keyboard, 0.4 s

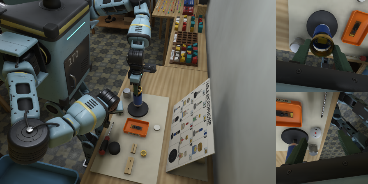R -143 728 572, -8 92 39, -99 -3 -14, 70. L -15 705 725, 0 100 -1, -24 -1 -97, 50. Base. Camera 889, -1 71 70, 100 2 0

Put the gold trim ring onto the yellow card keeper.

L> f1 s2 i2 l1 x10
